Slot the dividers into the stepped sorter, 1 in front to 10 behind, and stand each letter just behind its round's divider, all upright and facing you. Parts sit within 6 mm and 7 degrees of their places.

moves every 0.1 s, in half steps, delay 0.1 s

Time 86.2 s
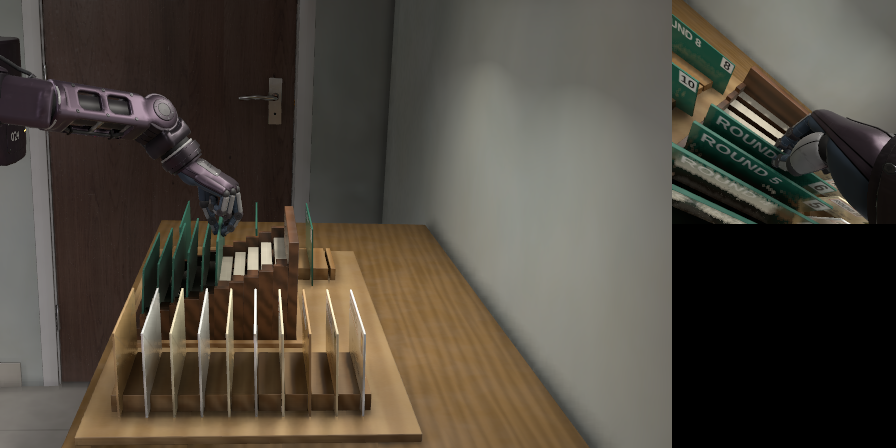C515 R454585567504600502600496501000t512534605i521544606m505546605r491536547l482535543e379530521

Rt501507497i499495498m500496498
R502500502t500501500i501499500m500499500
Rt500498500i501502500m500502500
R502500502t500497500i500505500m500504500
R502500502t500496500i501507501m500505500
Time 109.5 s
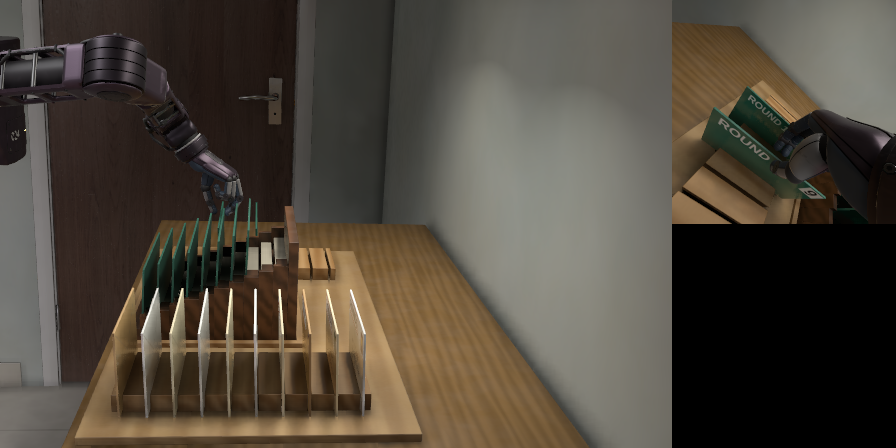C515 R446595630500600500600500510012t512527604i520552605m506552605r492534555l482533550e414524565

R498516502t500504500i500496500m500495500
Rt500504500i500495500m500495500
Rt500504500m500495500
Rt500504500i500495500m500495500
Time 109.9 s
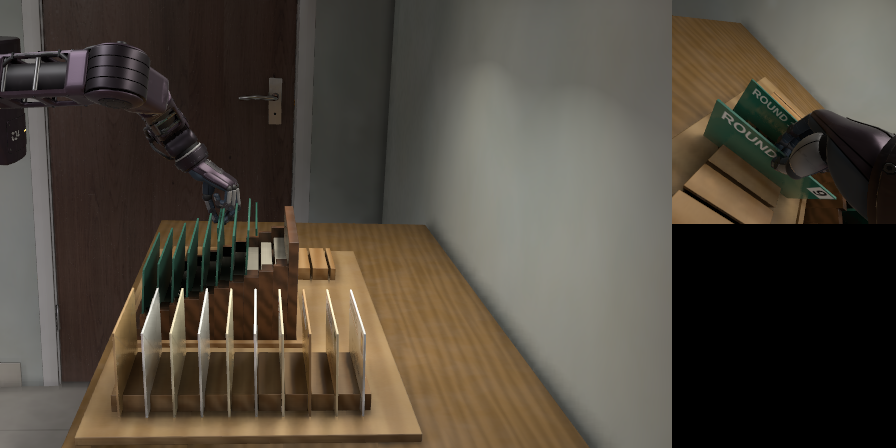C515 R446598630500600500600500510002t513532604i520546605m506546605r492534555l482533550e415527566

Rt500502499i500499499m499499499
Rt501508497i499498499m499497498r500500499l500500499
R498498500t502513495i498496498m499495497r500500497l500500498
R498490500m500494497
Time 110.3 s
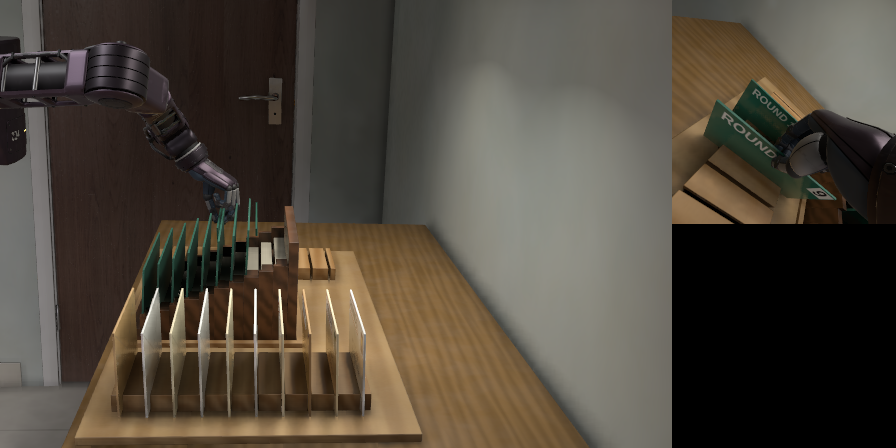C515 R446598630500600500600500510000t513533604i520545605m505545605r492534555l482533549e415526566

R498476502i499494498m500493497l501500498
R498452502r500500498l501500498
R498430502t501512496r500500498
R500408498r500500498l500500498
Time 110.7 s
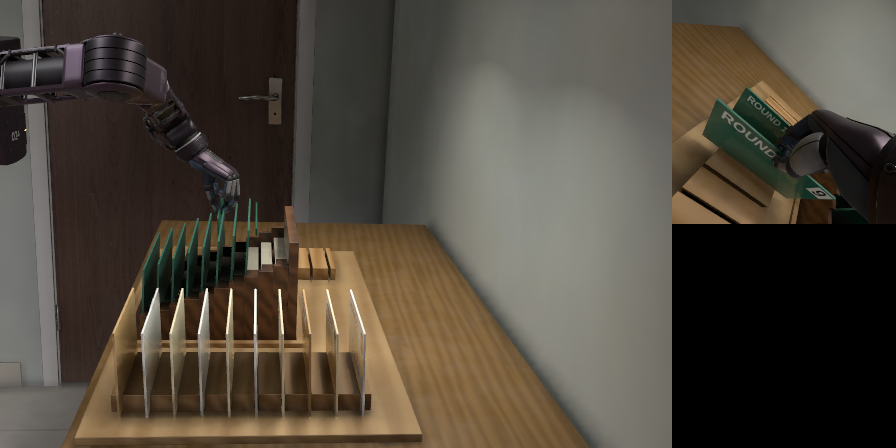C515 R446591630500600500600500509000t513533604i520545605m506544605r492534552l483533547e414524565

R504394494e475434483
R509392488r500500498l500500498e467422483
R515390479e461420482
R523396469e461438474
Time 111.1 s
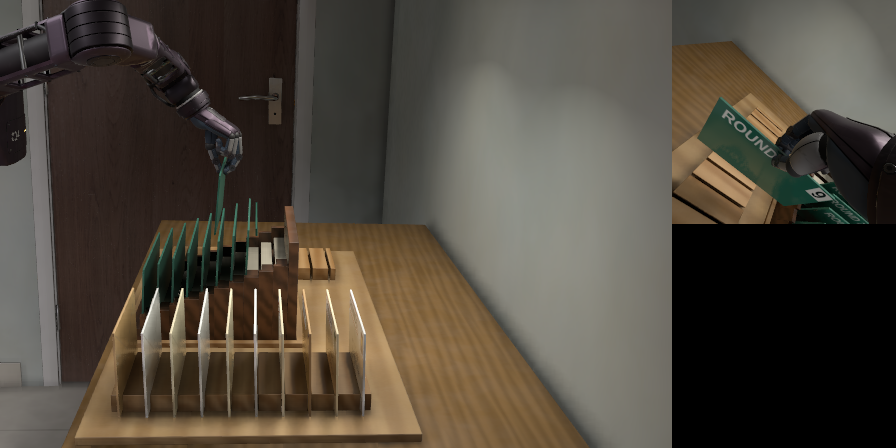C515 R447570628500600500600500510000t513533604i520545605m506544606r492534550l482533545e410510562

R528404457r500501498l500501499
R537418440500502496500
R541432426500502494500
R544452416500502492500
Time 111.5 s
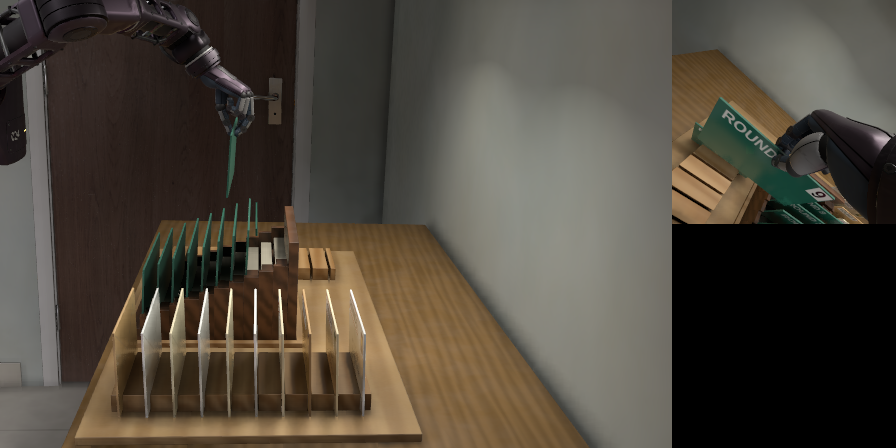C515 R454552617502600500600498509000t513534604i520545605m506544606r492535548l482534543e402501555

R546470408500502492500
R544488404500502494500
R542502402
R538514402
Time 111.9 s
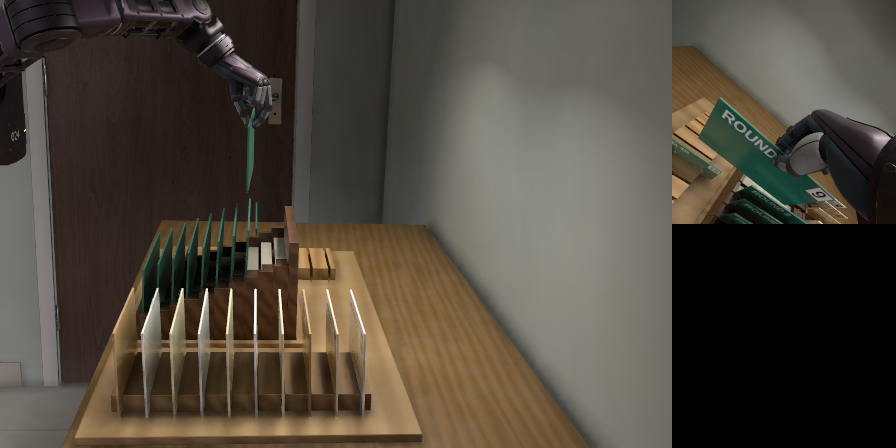C515 R463546600506600500600494508000t513534604i520545605m506544606r492535548l482534543e396505543

R532526400
R520540403
R512552409
R503558434
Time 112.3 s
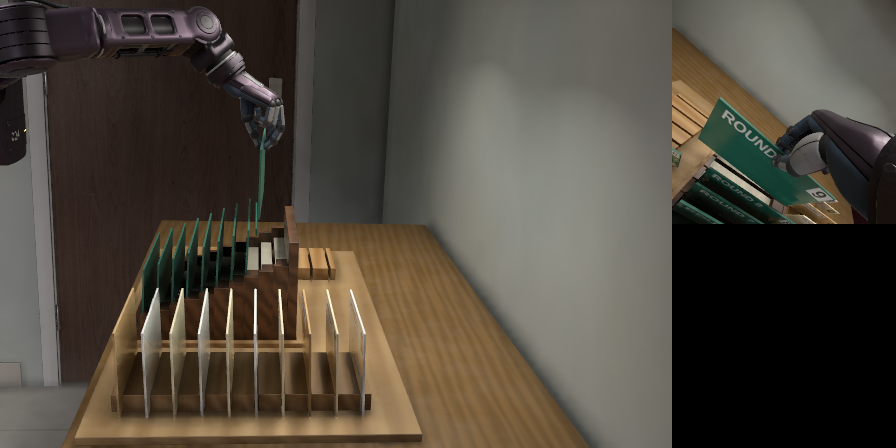C515 R470552579506600500600494508000t513534604i520545605m506544606r492535548l482534543e391512534

R498560458
R495548482
R496532494
R498516500
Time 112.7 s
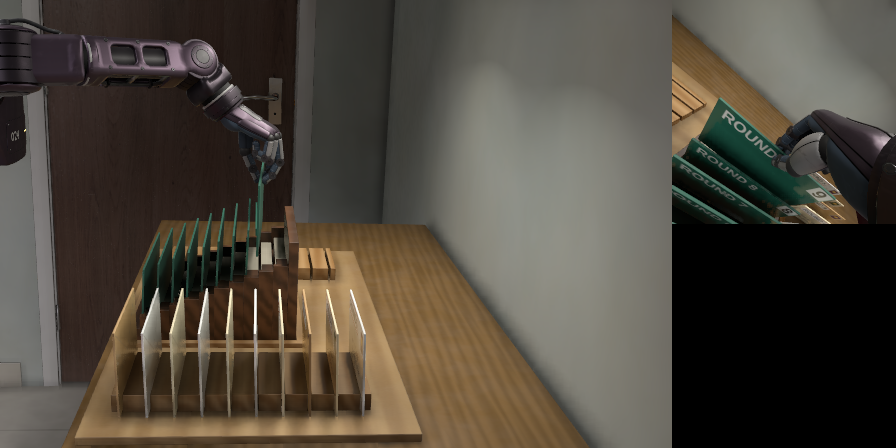C515 R470564569506600500600494508000t513534604i520545605m506544606r492535548l482534543e388519529

hold
hold
hold
hold
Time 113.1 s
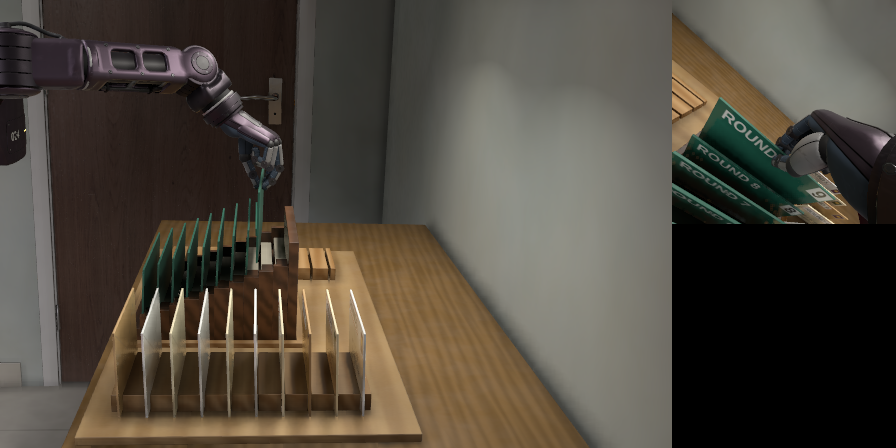C515 R470566568506600500600494508000t513534604i520545605m506544606r492535548l482534543e388520529

hold
R496496498506498498500
R492496492514496497500m498493496r500501499l500501499
R492498490516496499500
R494504494510498500500
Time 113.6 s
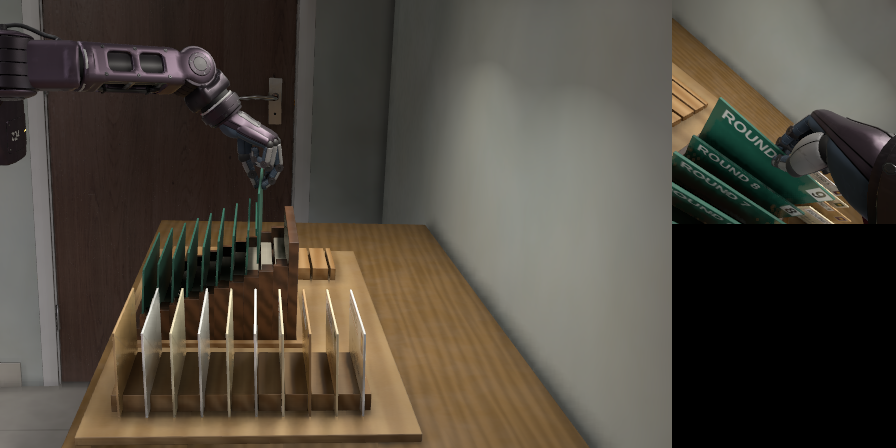C515 R470566568507600504599493509000t513534604i520545605m506544606r492535547l482535543e386521527

R498508498504500500500
R500508498502496500500
R506504498502486500500
R508502498502482500500
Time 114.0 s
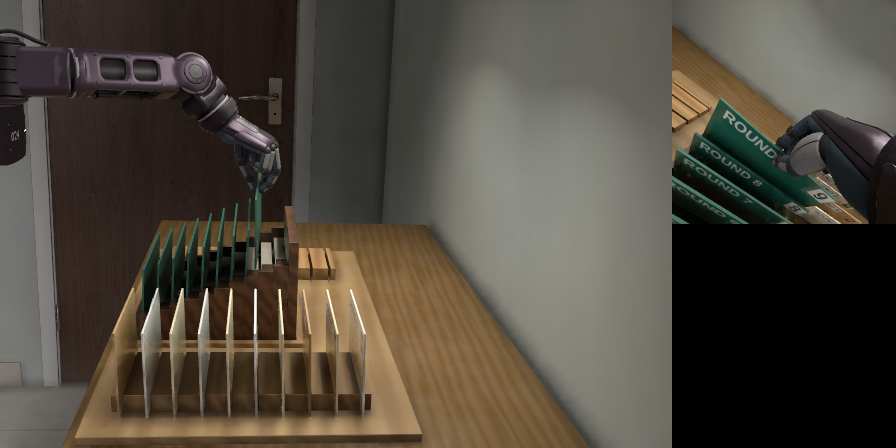C515 R469567567507599510599492510000t513533604i520545605m505544605r492536547l482535542e385523526

R506504498500486500500
R500506498500494500500
R498508498
R498510498
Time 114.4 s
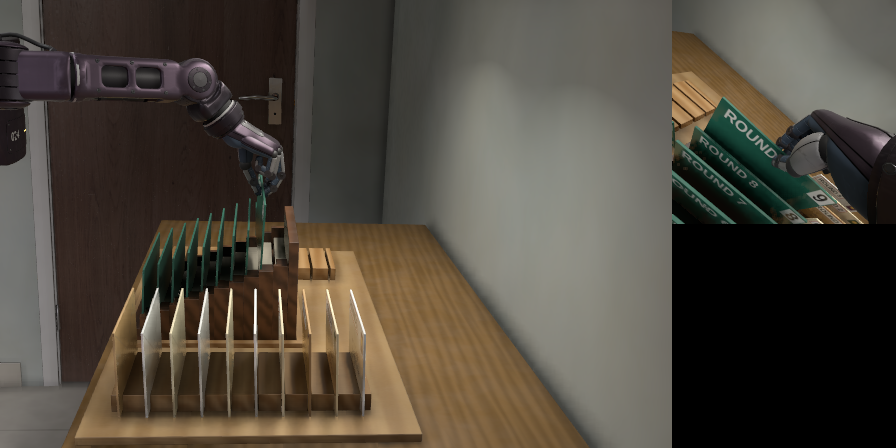C515 R471568566506599511598492519000t513533604i520545605m505544605r492536547l482535542e386524526

R498510498
R498510498500502500500e498494500
R500510500500508500500e502496502
R500510502498512500500e502498502
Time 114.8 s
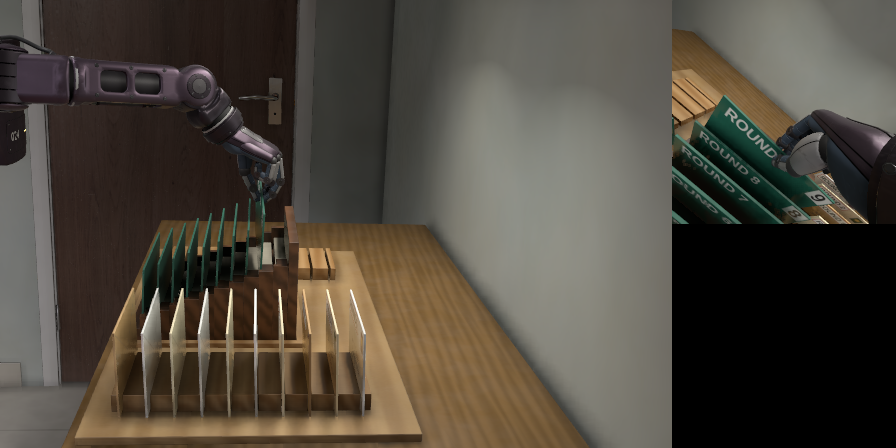C515 R471571565506599511598492519000t513533604i520545605m505544605r492536547l482535542e385524526

R500512504498512498500t500511496
R498510506496508498500
R498508508494502500500
R496510508494500500500
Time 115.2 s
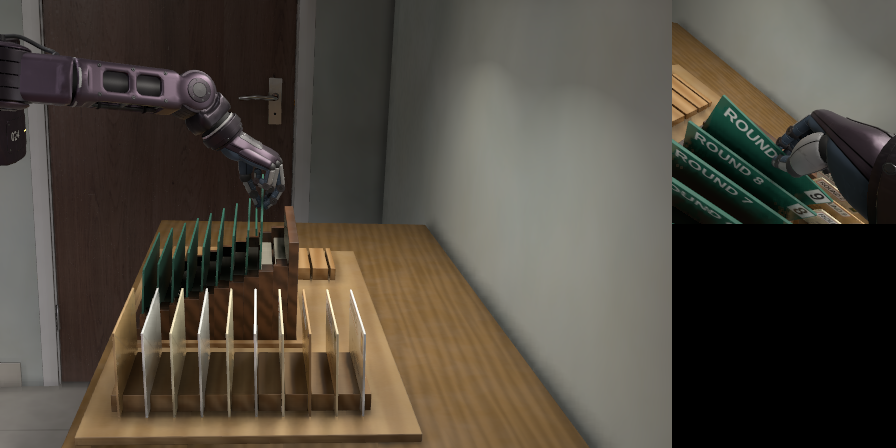C515 R471573565507599509599492512000t512533604i520545605m505544605r492536547l482535542e386524526

R498510508494500500500
R498510508
R498510508494500500500
R498510508492500500500
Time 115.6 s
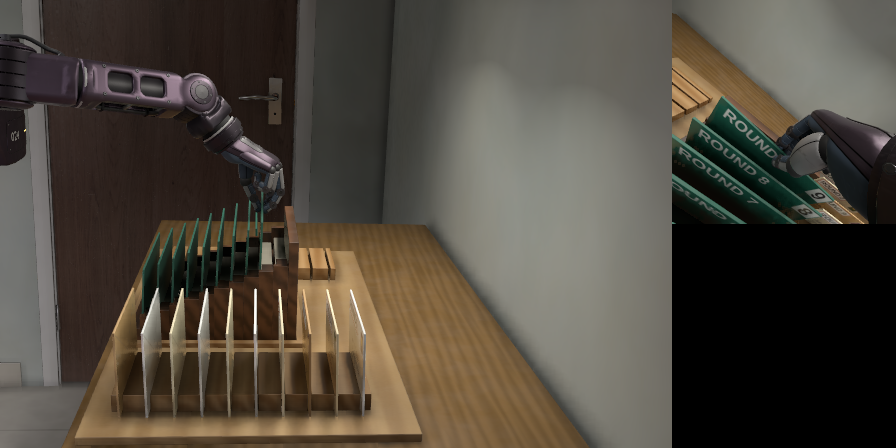C515 R471575567507600506599493512000t512533604i520545605m505544605r492536547l482535542e387524527

R498508508492500500500
R498508508494500502500
R498508508494502502500
R498506506
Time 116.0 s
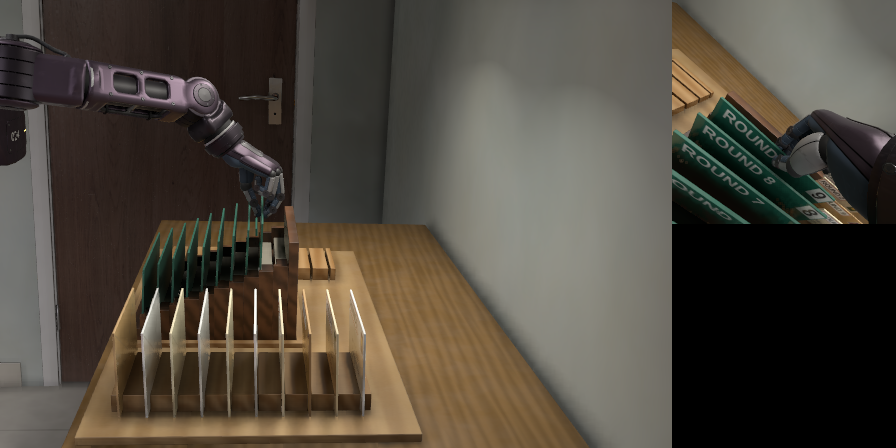C515 R471577568506600501599494512000t512533604i520545605m505544605r492536547l482535542e389524529

R498502506498500500500
hold
R498498502
hold
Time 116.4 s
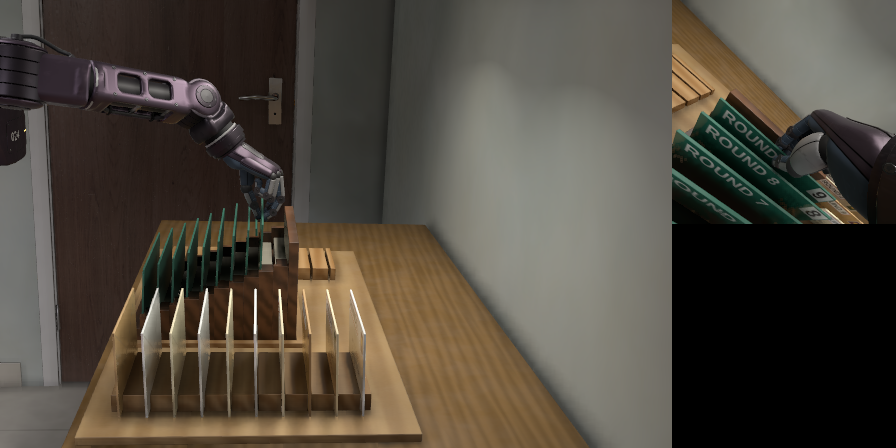C515 R471578568505600499599495512000t512533604i520545605m505544605r492536547l482535542e390524529

Rt500507498i499496499m500496498
R500498502t500502500i500499500m500499500
R502498502t500499500i500502500m500502500
Rt500497500i500504500m500504500
R502500504t500497499
Ri500503500
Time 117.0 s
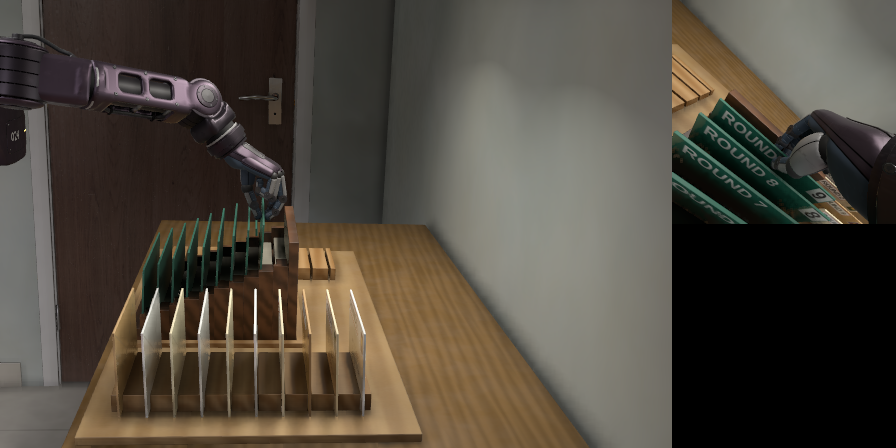C515 R471578568505600499599495512004t512531605i520547606m505547605r492536547l482535542e390524530

R500494502
R500476502t500499500
R498456508
R495438526
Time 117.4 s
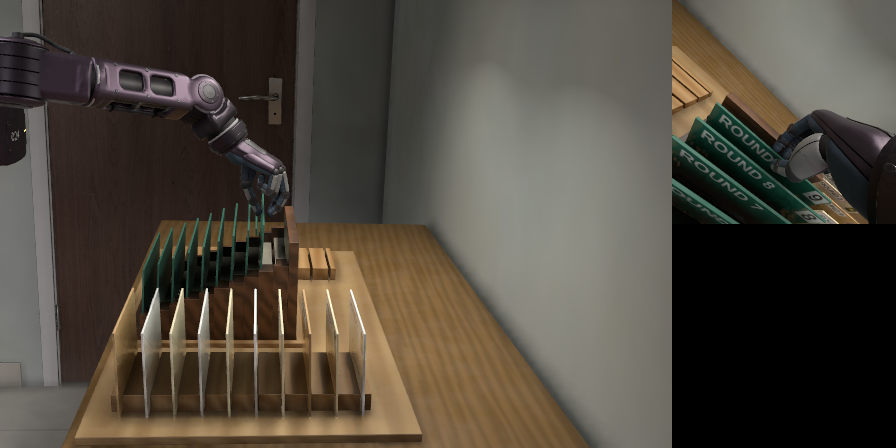C515 R472577568505600499599495512007t512529604i520549605m505549606r492536547l482535542e390523530

R490434550t500499500i500503500m500503500r500500501l500499502
R488450581r500499503e521466529
R485474603t501499500i500502500r500498506l501498505e534466543
R485496613500500502500t501499500l500499503
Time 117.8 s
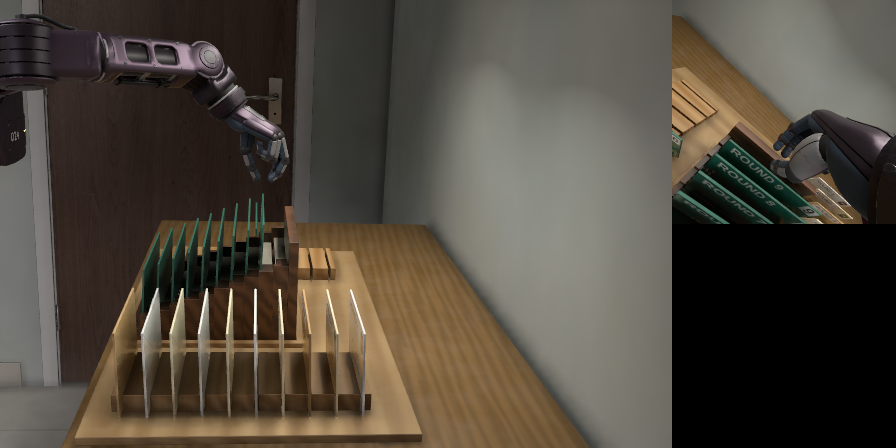C515 R470565578505600499599495512010t512528604i520551605m505551606r492535548l482535544e392518533

R483512613500502504500r500500503
R483524609500502504500r500500502l500500501
R483532609500502504500r500500502l500500501
R485538607502502504500
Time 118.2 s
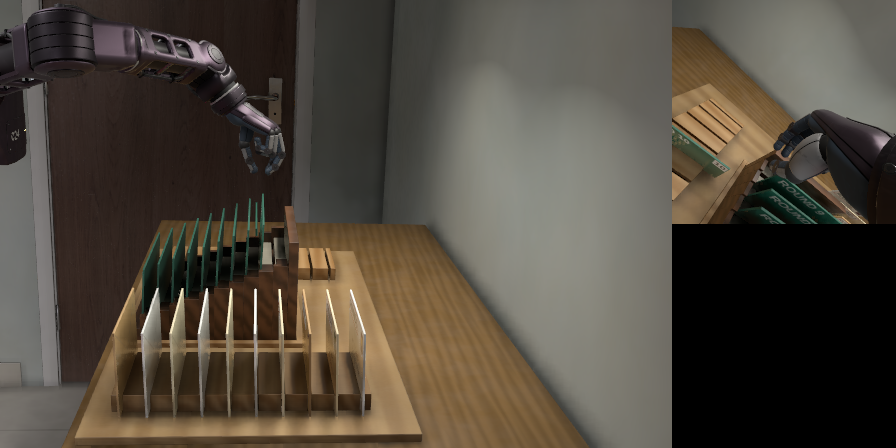C515 R467567601503600499599497511012t513527604i520552605m505551606r492534553l482533547e402514545

R483546605502502504500r500500502l501499503e543506576
R484556597
R486562587500500502500
R487566567
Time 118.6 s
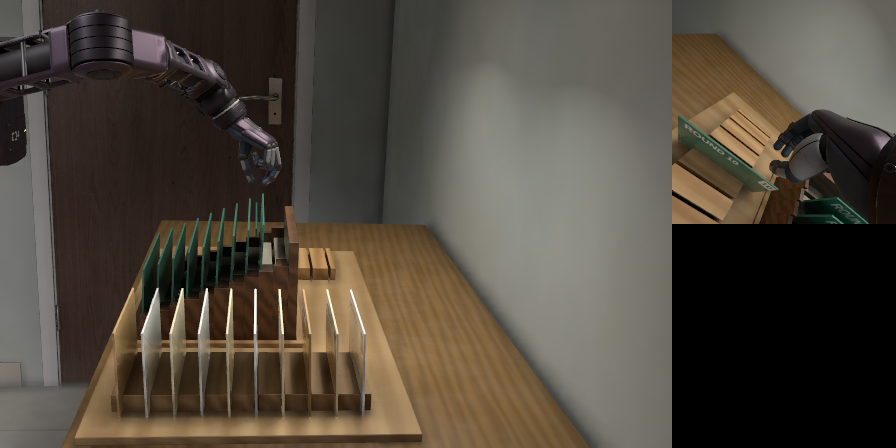C515 R464576622500600499600500509012t513527604i520552605m505551606r492534555l482532550e411515561

R490562544
R493548520
R496530506
R498512500
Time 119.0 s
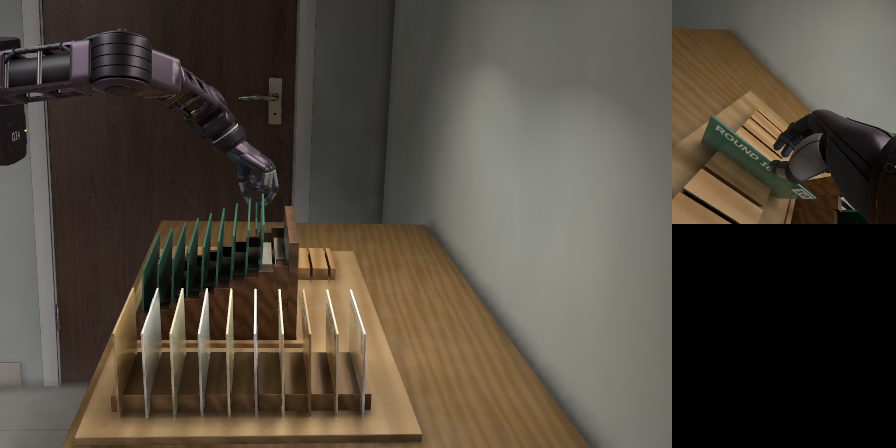C515 R462590632499600500600501509012t513527604i520552605m505551606r492534556l482532550e415522570

R498504502
hold
R498498502
hold
hold
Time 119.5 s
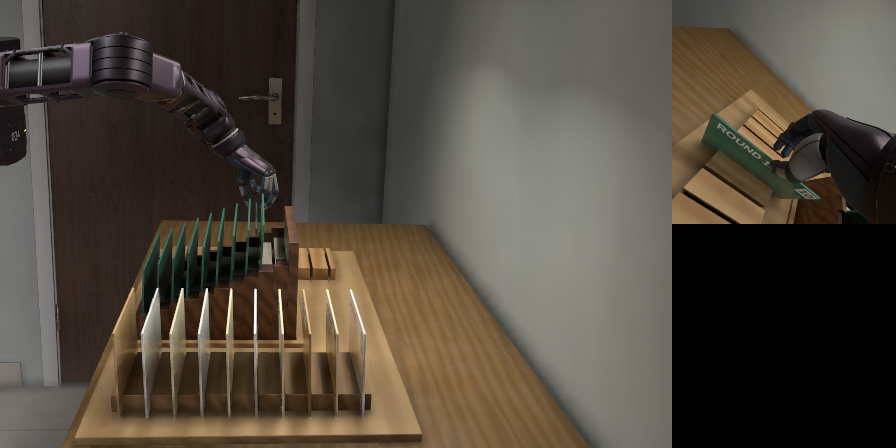C515 R463591632500600500600500509012t513527604i520552605m505551606r492534556l482532550e416523570

R498506500
R496514500
R496528500
R498534502t500504501i500494500m501494500
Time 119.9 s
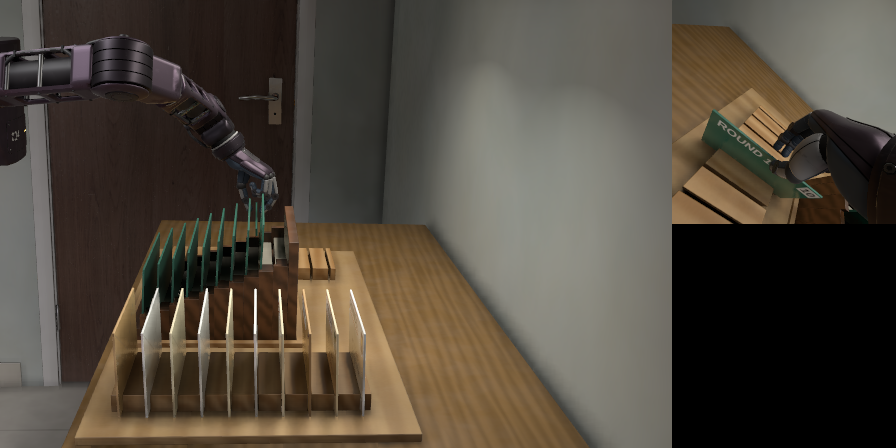C515 R462593631500600500600500509012t513527604i520552605m505551606r492534556l482532550e416524570

R498528502
R498514502t500505500i500494500m500494500
R498506502t500506499i500494499m500494499
Rt500505499m500497499
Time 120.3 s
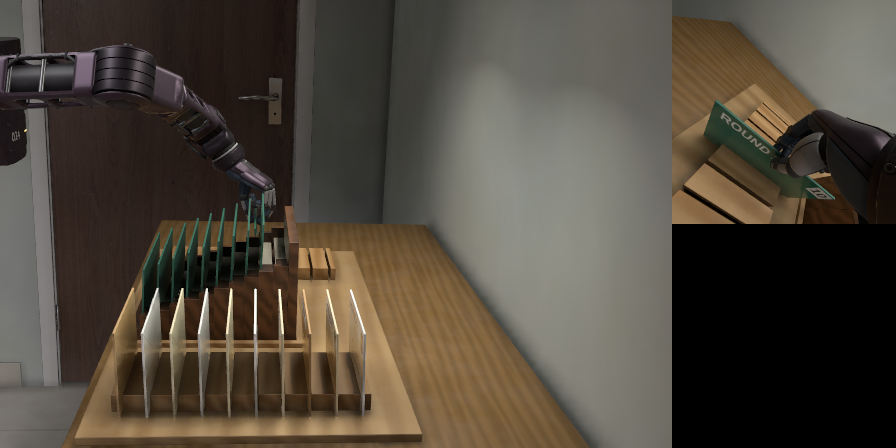C515 R462598631500600500600500509002t513531605i520546606m505546606r492534556l482532550e417528570

Rt500506498i499498499m500497498r500500499l500501499
Rt501511496i498497498m499496497r500500498l500500498
Rt501514495i498495498m499494497r500500497
R498496502l500500498
R498486502r500500498l501500498
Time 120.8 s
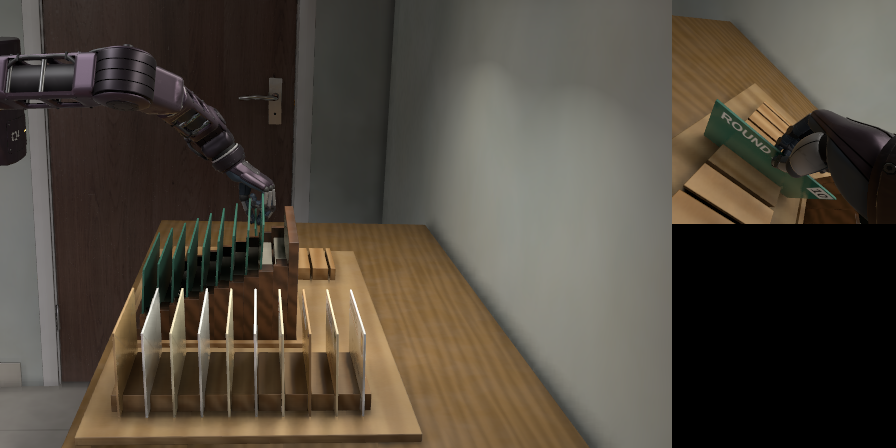C515 R462598632500600500600500509000t513533604i520545605m505545605r492534554l482533549e417528570

R498472502r500500498
R498448502r500500498l501500498
R498422500
R502400498500500498500r500500498l500500498
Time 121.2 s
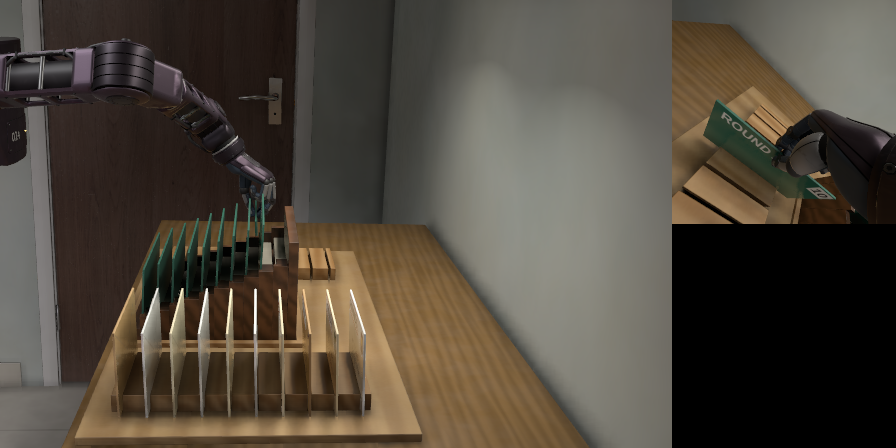C515 R463592632500600500600500509000t513533604i520545605m505544605r492534551l483533546e416525570

R508388494
R515386485500500496500i498494497r499500498e479440489
R525388475500502494500
R532398459500502492500
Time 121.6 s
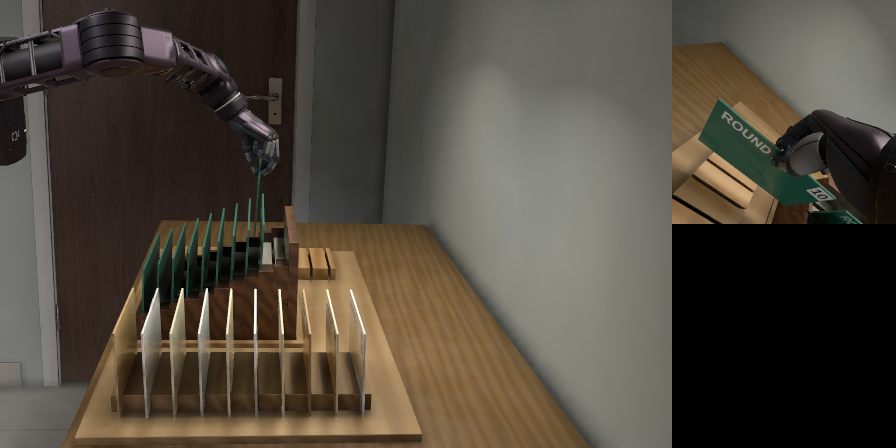C515 R464574630501600500600499509000t513534604i520545605m505545605r492533550l483533545e412513567

R535410442500502494500t502511496r500501499l500501499
R534428420500502494500
R528448405
R519470393
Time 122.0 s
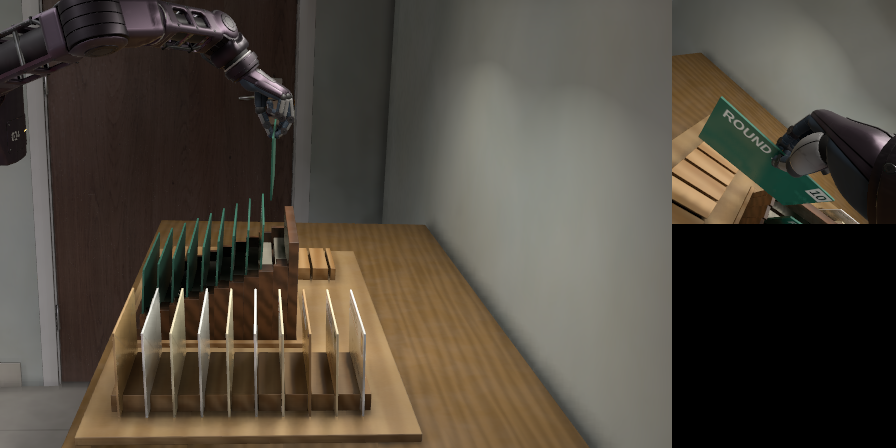C515 R472552618506600500600494508000t513533604i519545605m505544605r492534548l482533544e407507560

R513484387
R507498386r500501499l500501499
R501508388e459520434
R497522388e457524438
